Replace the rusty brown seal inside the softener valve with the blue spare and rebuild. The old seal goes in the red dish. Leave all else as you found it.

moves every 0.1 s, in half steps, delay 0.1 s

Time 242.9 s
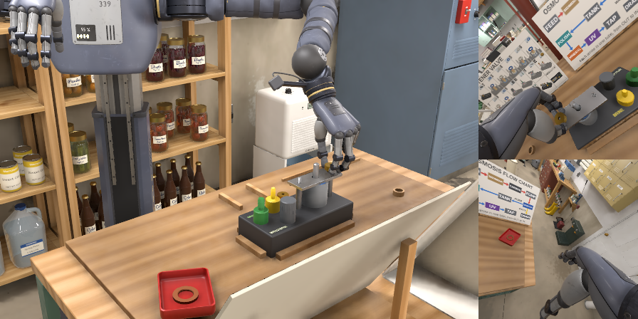C522 R415551500500600501503501400096t515488623i521606624m504606625r487607622l472604602e334510534 L548612516500600501458499591017t516470624i524438626m506437625r490458556l478459552e551543616

L503500503500568500500
L504500502501566502500
L503500500500560503500
L503498500498538501500
hold
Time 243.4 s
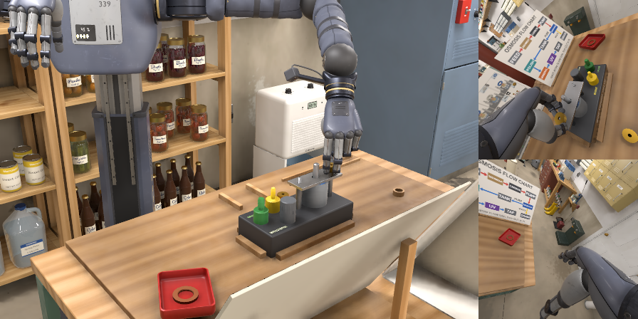C522 R415551500500600501503501400096t515488623i521606624m504606625r487607622l472604602e334510534 L548612516500600500516500599017t515470624i524438626m506437626r490458556l478459551e551543616

hold
L503500500501500502500
hold
hold
L503498500500496500500t499486496i498508497m500507497l500499500
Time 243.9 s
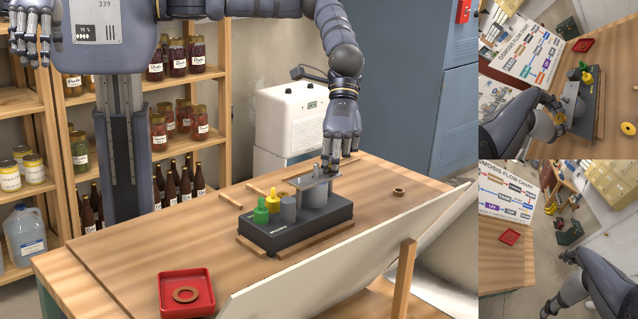C522 R415551500500600501503501400096t515488623i521606624m504606625r487607622l472604602e334510534 L549612516500600500519500598017t515470624i524438626m506437626r490458556l478459551e551543615

L503498500500492500500t500495499i499503499m500502499l500499500
L503500500500486500500t500501500i500499500m500499500l500501500
L503500500501480502500t500502500i500498500m500498500l500501500
L501500502501462502500t500503500i500497500m500497500
L501500502500444500500t500503500i500496500m500496500
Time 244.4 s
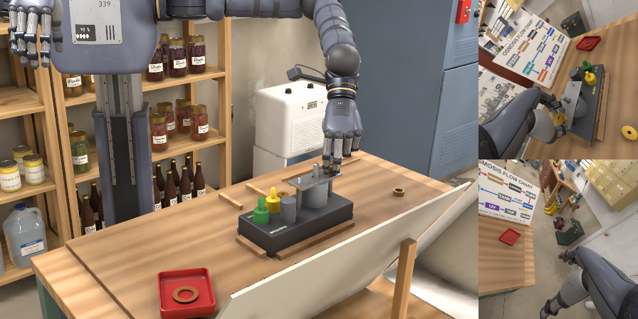C522 R415551500500600501503501400096t515488623i521606624m504606625r487607622l472604602e334510534 L549612516500600500507500600022t515472625i524436626m506435626r490458556l478459551e551543616

L500500500500434500500m500497500
L499500498500428500500
L499498498500422500500i500498500r500501502l501500501
L499500498500414500500i500499500r500501504l501500503
L500500497500404500500i499500500l501501503
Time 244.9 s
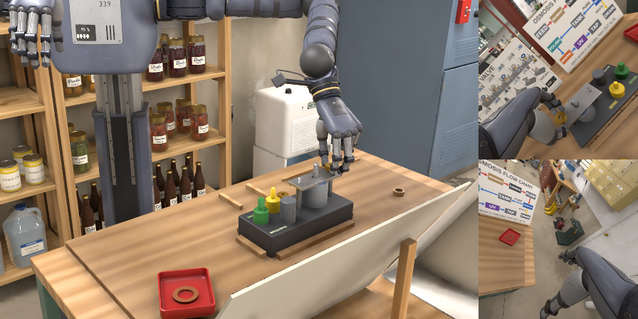C522 R415551500500600501503501400096t515488623i521606624m504606625r487607622l472604602e334510534 L549612516499600500445499584028t515475625i524432626m506432626r490458557l478459552e551542612

L500500497499398498500r500501506l501501506
Re500500500 L499500498502394499500t500499500l500501504e488484402
L499500498502392499500m501500500r500501505l500501504
L502498499502392499500r500500502l500500502
L498502501503394500500r500500502e469494404
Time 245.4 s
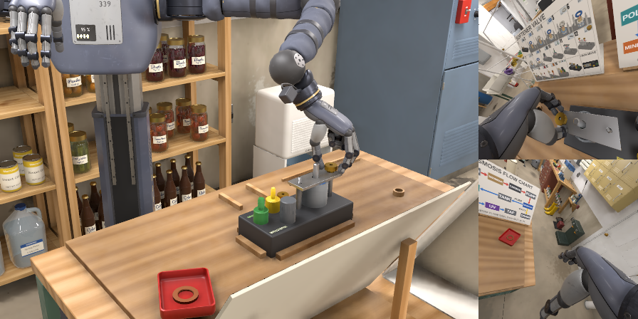C522 R415551500500600500503501400096t515488623i521606624m504606625r487607622l472604602e334510534 L549612515500600499400500504027t515474625i524432626m506432626r490460565l478461558e548540588

L498500501501394502500
L500498500501392502500
L500500500501392502500e464510434
L499500498503404500500
L499500498500434500500
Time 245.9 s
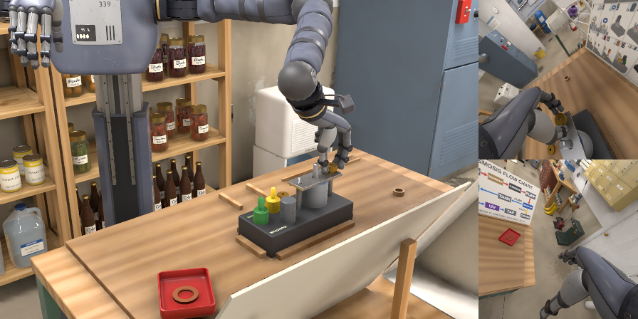C522 R415551500500600500503500400096t515488623i521606624m504606625r487607622l472604602e334510534 L549612516500600500441500419027t515474625i523432626m507432626r490460566l479461559e540541569

L498500501500462500500
L498498501500474500500
L498498501500476500500
L500500500500474500500
L502500499500474500500
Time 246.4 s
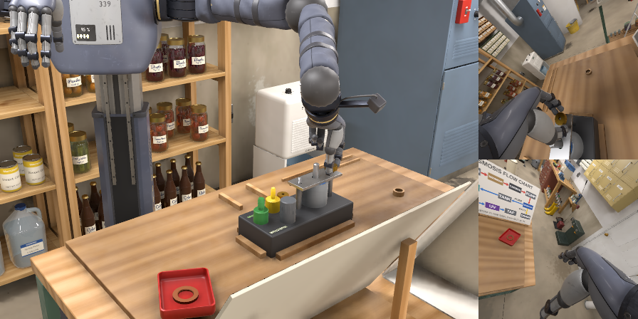C522 R415551500500600501503501400096t515488623i521606624m504606625r487607622l472604602e334510534 L549612516500600500472500404027t515474625i523432626m507432626r490460566l479461559e537543566

L500502500501476502500e492486486
Re500500500 L498500501500478500500e486462480
L501498502499484498500
hold
L501500502
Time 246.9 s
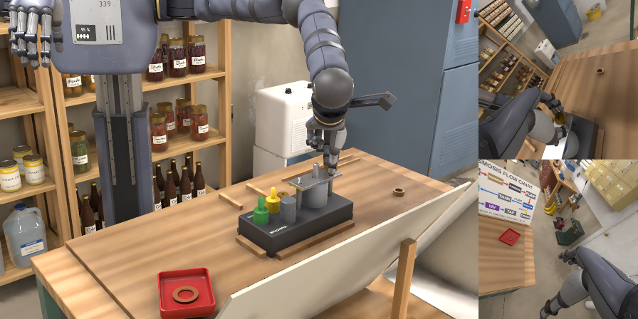C522 R415551500500600501503501400096t515488623i521606624m504606625r487607622l472604602e334510534 L549612516500600500491500400027t515474625i523432626m507432626r490460566l479461559e535539563

hold
Lt500495500i500506500m500505500
L500498500500504500500t500494500i500507500m500506500
L499498498500508500500i500507500m500506500
L497500500500512500500t500500499i500505499m500502499e499490498
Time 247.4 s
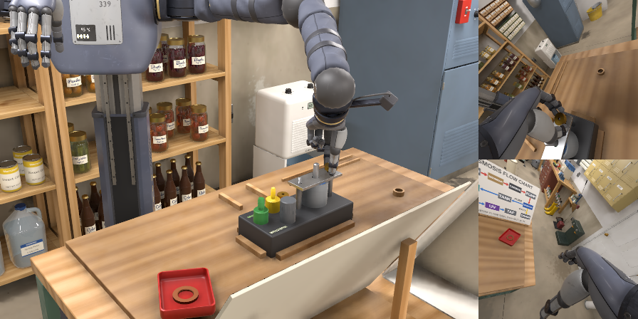C522 R415551500500600501503501400096t515488623i521606624m504606625r487607622l472604602e334510534 L549612515500600500489500401021t515472625i524437626m507435626r490460566l479461559e536539563

L498500501500522500500t500492498i499505498m499505498r500500499
L500500500500554500500t501484495i499508497m499507496r500500497l500500498
L499500498500586500500i499507498l501500497
L499498498500602500500m500506498r500500497
L498498501500606500500t500484496i499508498m500507498r500500497l501499498
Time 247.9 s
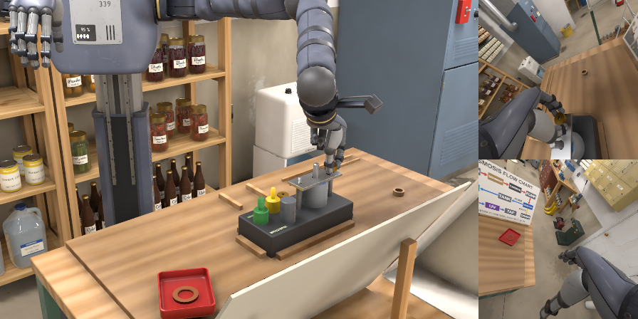C522 R415551500500600501504501400096t515488623i521606624m504606625r487607622l472604602e334510534 L549613515500600500444500417018t516470624i524438626m506437625r490460563l479461557e539535569

L500500503500606500500t500483495i498509497m500508497l500500498
L498500501498606501500t500481494i498510496m500509496r500500497l500500498e538510582
L500500503500606500500l500500498
L501498502500606500500r500500497l500499498
L501498502500604500500m500508497l500499498
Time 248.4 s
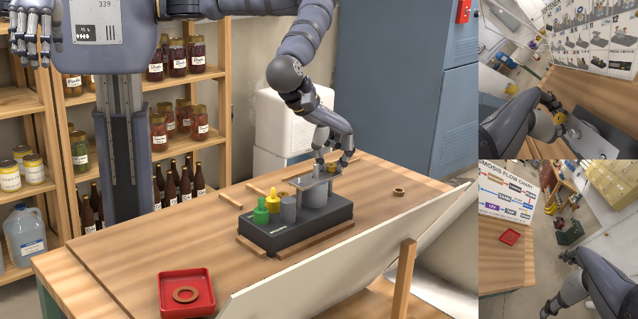C522 R415551500500600501503501400096t515488623i521606624m504606625r487607622l472604602e334510534 L549613515500600500400500502017t516470624i524438625m506437625r491460559l479460554e548537590

L501498502498604501500
L501500502498606501500r499499499l500499498
L501500502498604501500
L501498502498592501500
L501500502498580501500r500499499
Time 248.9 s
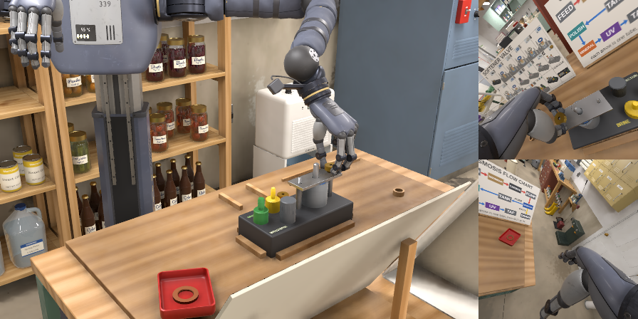C522 R415551500500600501503501400096t515488623i521606624m504606625r487607622l472604602e334510534 L548613516500600501444499583017t516470624i524438625m506437625r490459557l478459551e551543614

L501500502498574501500
L501498502498570501500
L504500502500566500500r500498499
L503500500500562500500
L503498500499542498500
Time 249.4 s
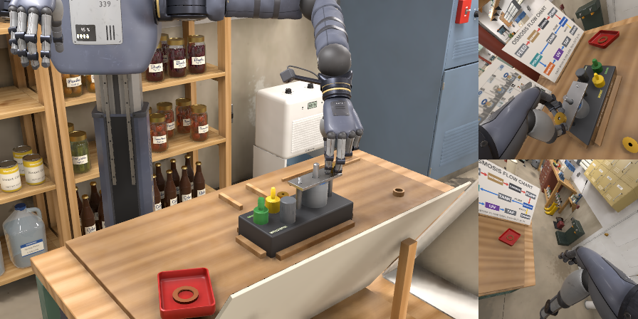C522 R415551500500600501503501400096t515488623i521606624m504606625r487607622l472604602e334510534 L549613516500600501506499600017t516470624i524438625m506437625r490457556l478458551e551543616

hold
L503498500500504500500
hold
hold
L502498499500496500500t499485495i499508497m500507497
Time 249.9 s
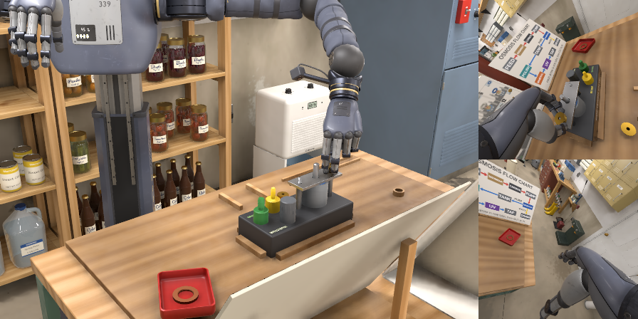C522 R415551500500600501503501400096t515488623i521606624m504606625r487607622l472604602e334510534 L549613516500600500519500598017t516470624i524438625m506437625r490457556l478458551e551543615

L502498499500494500500t500494498i499503499m500503499
L503498500500488500500t500501500i500499500m500499500
L501500502502480499500t500502500i500498500m500498500
L501500502502462499500t500503500i500497500m500497500
L500500500502444499500t500503500i500497500m500497500
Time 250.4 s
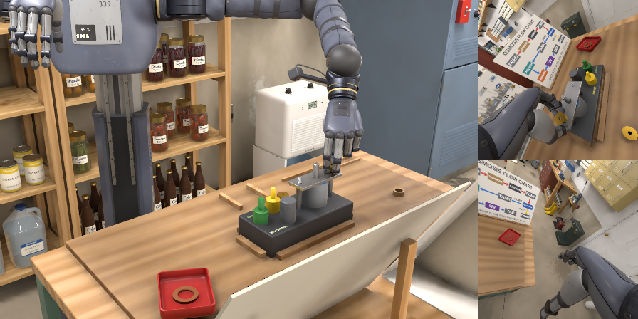C522 R415551500500600501503501400096t515488623i521606624m504606625r487607622l472604602e334510534 L549612516500600500507500600022t516473625i524436625m506435626r490457556l478458551e551543617

L498500501500434500500t500502500i500497500m500497500
L498500501500428500500r500501501l500500501
L499498498500422500500r500502504l500501503
L500498497500416500500r500501504
L500500497500406500500t499500500i499500500r500501503l501503503
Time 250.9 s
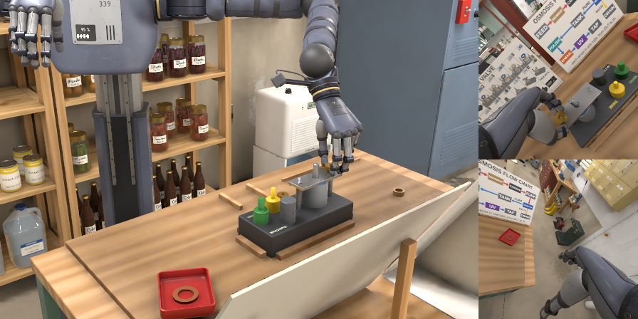C522 R415551500500600501503501400096t515488623i521606624m504606625r487607622l472604602e334510534 L549612516499600500445499584028t516475624i524432625m507432626r490458558l478459553e551542612

L499502498500396500500r500503504l501502503
Re500500500 L499500498502394499500r500502504l501502503e488480399
L499500498502394499500l500500502
L502498499502392499500r500500502l500500502
L498502501503392500500r500500502
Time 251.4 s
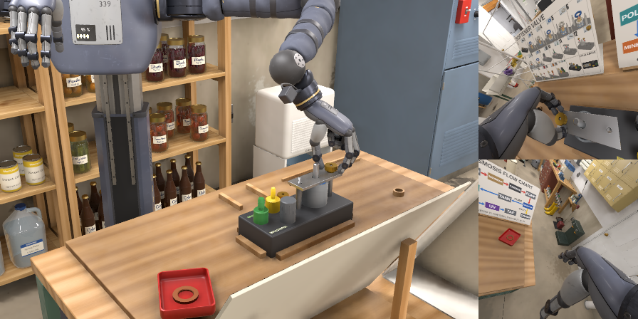C522 R415551500500600501503501400096t515488623i521606624m504606625r487607622l472604602e334510534 L549612515500600499400500505028t515475624i523432625m506432625r490461563l479462557e548539588

L498500501503392500500l500500502e467496414
L497500500501392502500r500499501
L499498498500394500500r500499501
L500500500501404502500
L500500500501430502500e481508464
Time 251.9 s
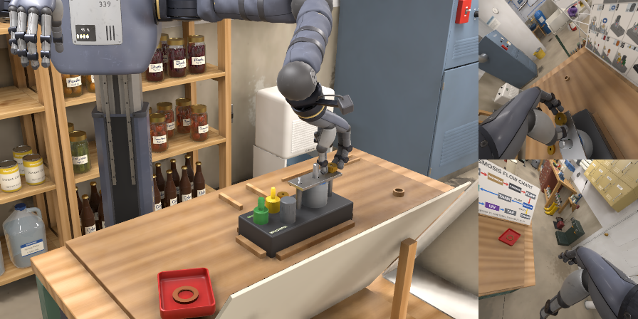C522 R415551500500600501503501400096t515488623i521606624m504606625r487607622l472604602e334510534 L549612515500600500440500420028t515475624i523432625m506432625r490460566l478462559e540541569

L500500500500454500500
L498500501500466500500
L498500501500468500500
L500500500500468500500e492500483
Re500500500 L500500500500468500500e486478480
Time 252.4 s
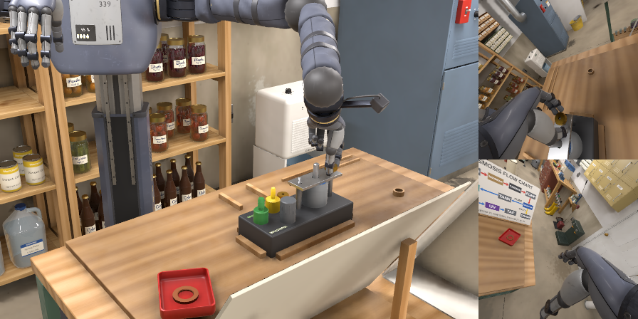C522 R415551500500600501503501400096t515488623i521606624m504606625r487607622l472604602e334510534 L549612516500600500478500402028t515475624i523432625m506432625r490460566l478462559e537542565

L502498499500480500500
L502498499500492500500
hold
L500500503
hold
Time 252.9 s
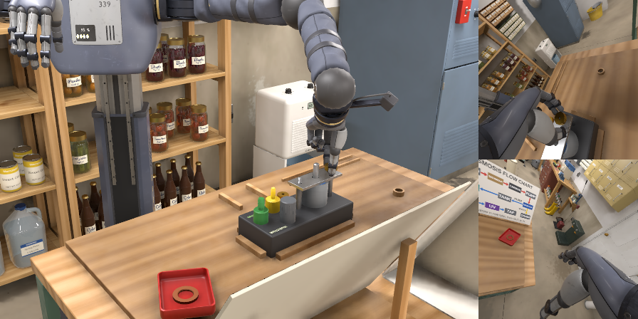C522 R415551500500600501503501400096t515488623i521606624m504606625r487607622l472604602e334510534 L549612515500600500490500400028t515475624i523432625m506432625r490460566l478462559e535539563

hold
L500500500500504500500t500496500i500503500m500504500e498492501
L499500498500508500500t500495500i500505500m500505500
L499498498500512500500t500495500i500505500m500506500
L500498500500522500500t500495500i500505500m500503500
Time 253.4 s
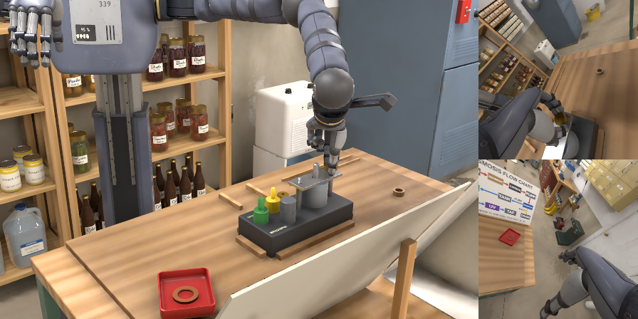C522 R415551500500600501503501400096t515488623i521606624m504606625r487607622l472604602e334510534 L549612515500600500487500401021t515472625i524435626m507435626r490460566l478462559e535538563

L500500500500554500500t500496499i500502499m500503499
L500500500500586500500t501489496i499505498m500506497r500500498l501499498
L498500501499604498500t501482494i499508497m499509496r500500497e526474546
L498500501499606498500t501485495i499507498m499508497l501499497
L500498500500606500500m500507497r500500497e536502571
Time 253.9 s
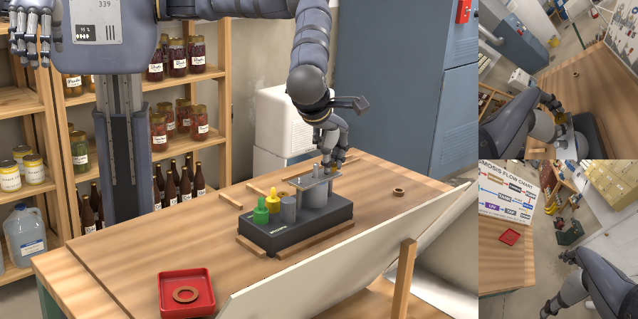C522 R415551500500600501503501400096t515488623i521606624m504606625r487607622l472604602e334510534 L549613515500600500428500431018t516470624i524437625m506437625r490460564l479461557e541534572

L501498502501606502500t499485496r500500497l500500498
L500500500500606500500l500500498
L500498500499600498500t496483494i499509497m500507497r500500497l500500498
L501498502500564500500t494484494l500499498
L501498502500524500500t492484495r500499497l500499498
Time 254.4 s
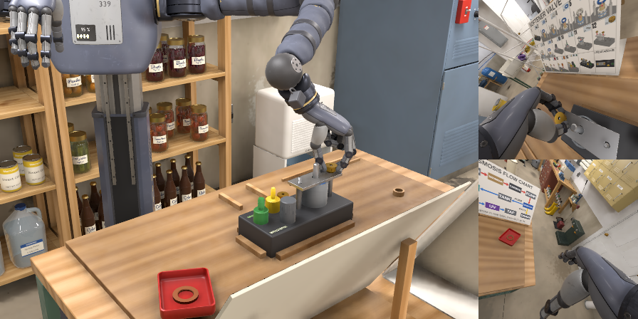C522 R415551500500600501504501400096t515488623i521606624m504606625r487607622l472604602e334510534 L548612516500600500401500516017t521469624i524437625m506437625r491460560l479460554e549538593

Lt491484494l500499498
hold
Lt495487496i499506498m500505498
L500498500500498500500t499496499i500502499m500502499
L500498500500494500500t502501500i500499500m500499500r500500501l500500501
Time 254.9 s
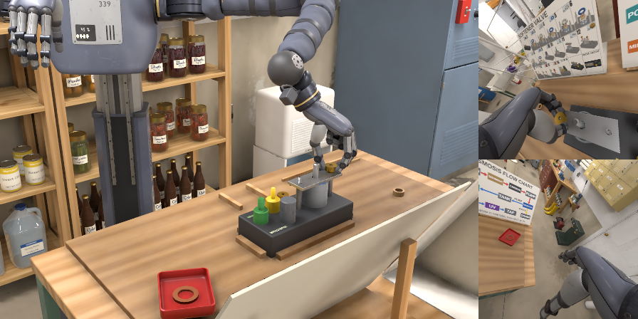C522 R415551500500600501503501400096t515488623i521606624m504606625r487607622l472604602e334510534 L549612516500600500402500520018t518470624i524437625m506438625r491459557l479459552e549538593

L499498498500488500500t501502500i500498500m500498500
L499500498500480500500t500502500i500497500m500497500
L500500500500454500500
L500500500500428500500t500501500
L499500498500414500500m500499500
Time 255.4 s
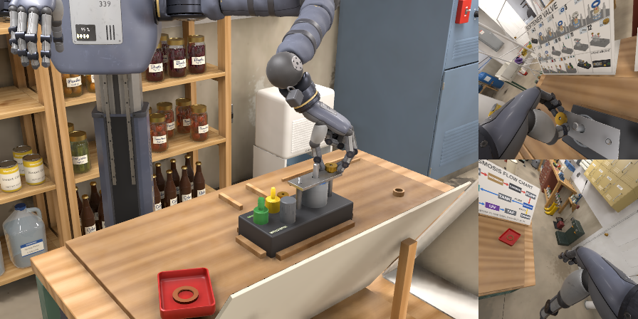C522 R415550501500600500503500400096t515488623i521606624m504606625r487607622l472604602e334510534 L549612516500600500400500493024t519473624i524433625m506435625r491459558l478459553e546537584

L499500498500418500500
L500500500500448500500t498501500m500498500r500500502l500500502
Lr499500503
hold
Lr500500502l500500502
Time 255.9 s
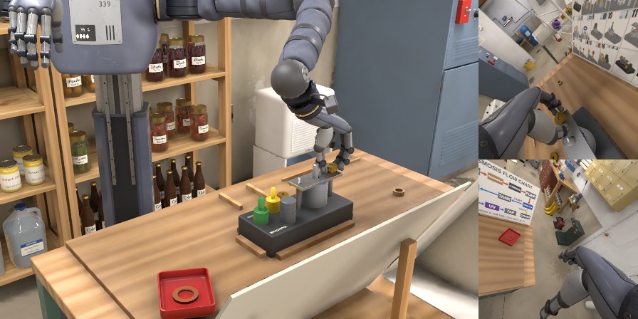C522 R415551500500600501503501400096t515488623i521606624m504606625r487607622l472604602e334510534 L549612515500600500414500448026t517474624i524433625m506433625r490459561l478459554e543538576

Lt499500500i500499500r500500502
L499500498502502499500t498496500i500504500m501504500r500501505l501502505
L500500500502508499500
L501500502500514500500t499496500m500504500
L500500503498520501500t499501500i499504500m500499500
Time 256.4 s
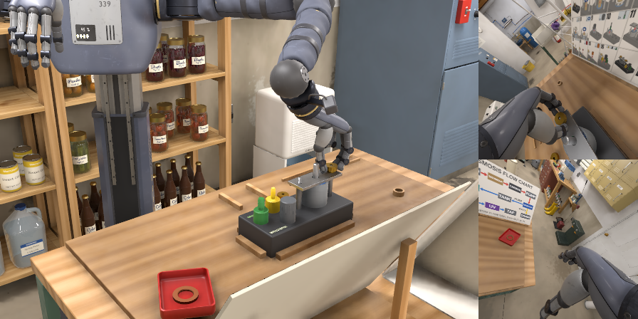C522 R415551500500600501503501400096t515488623i521606624m504606625r487607622l472604602e334510534 L549612515500600500412500452021t516472624i524436625m506435625r490460566l479461560e543538577

L500500503500534500500t499498500i499500500m500501500
L500500500500558500500t500493498i499502499m500502499r500500499l500500499
L500500500500576500500t500489498i499503499m500504499r500500497l501500497
L498498501500582500500t500489497i500505499m500504499
L500498503500584500500t499489497m500505498r500500497l501500497
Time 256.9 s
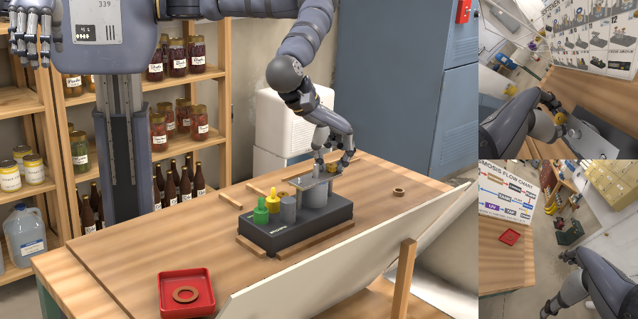C522 R415551500500600501503501400096t515488623i521606624m504606625r487607622l472604602e334510534 L548612515500600500400500498019t517470624i523436625m506436625r490460564l479461558e548539589

L501500502498586501500t497489496i499506498m500505498r500500497l501500497
L500500500498586501500r500500497
L500498500500584500500t494489497r500500497l500500498
L501500502500584500500t493490497r500500497l500500498
L501500504498584501500
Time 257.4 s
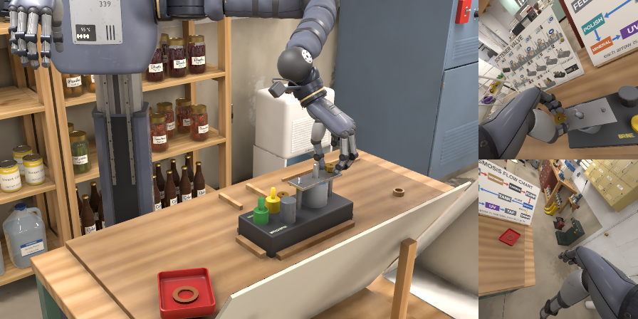C522 R415551500500600501503501400096t515488623i521606624m504606625r487607622l472604602e334510534 L548612515500600501427499569017t521469624i523437625m506437625r490460560l479461554e551542610

L504498505498572501500t490491497i500504499m500505498r500499498l500499498
L507498505499540498500
Le499506508
Lt490491497m500506498r500499499l500499499
hold
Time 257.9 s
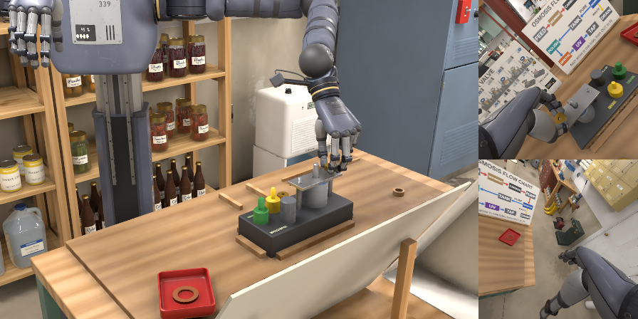C522 R415551500500600501503501400096t515488623i521606624m504606625r487607622l472604602e334510534 L548612516501600500461501592017t520469624i524438625m506436625r490460558l479460552e551544616

L504500502501510502500
L504502502501536502500r499499499l500499499
L504502502501558502500
L504502502501566502500
L501500502501568502500m501505498r500498499
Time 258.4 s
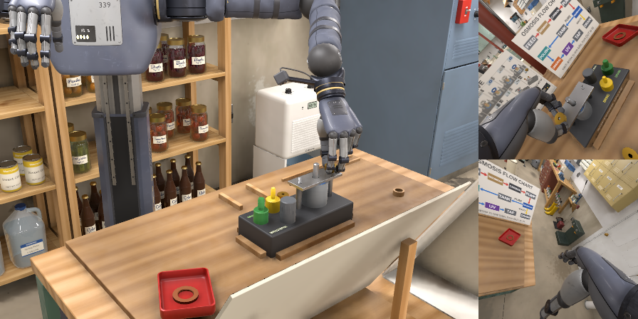C522 R415551500500600501504501400096t515488623i521606624m504606625r487607622l472604602e334510534 L549612516500600500490500599018t516470624i524436625m505437625r490458556l478458551e551543617

L500500500500552500500
L497500500t499491497i499508498m501503498
L496500501500508500500
L494500502500502500500t503491498m500502499
hold
